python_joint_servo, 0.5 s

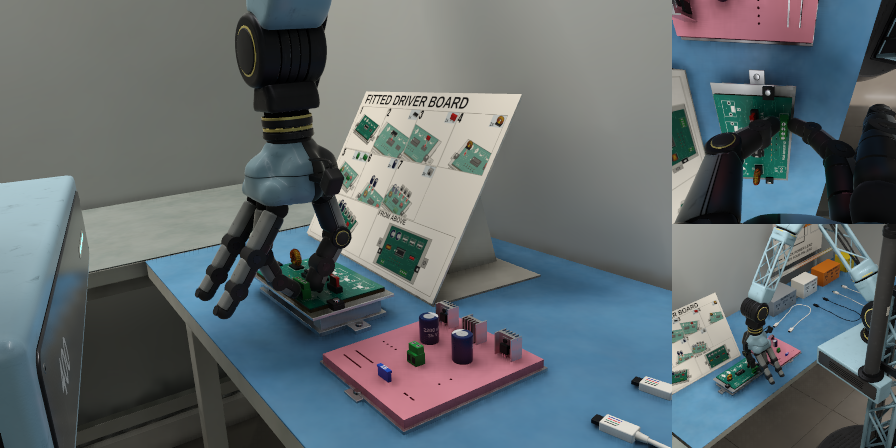R joints -6 40 46 130 -58 33 -90, 404 348 843, 1 1 -100, -99 -14 -1, 8, tips 0 -17 176, 30 113 167, 0 15 178, -30 116 165. Torso joints 489. Camera 210 -304 1098, 34 90 -27, 93 -37 -7
arm.servo_j([-0.108, 0.703, 0.808, 2.267, -1.021, 0.583, -1.567])
arm.gripper.move(0.008)
arm.move_thumb(0.000, -0.017, 0.176)
arm.move_index(0.030, 0.113, 0.167)
arm.move_middle(0.000, 0.015, 0.178)
arm.move_ring(-0.030, 0.116, 0.165)
torso.move(0.489)

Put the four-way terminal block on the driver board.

arm.servo_j([-0.112, 0.706, 0.803, 2.267, -1.026, 0.580, -1.562])
arm.gripper.move(0.000)
arm.move_thumb(0.000, -0.015, 0.175)
arm.move_index(0.030, 0.115, 0.165)
arm.move_middle(0.000, 0.012, 0.177)
arm.move_ring(-0.030, 0.118, 0.163)
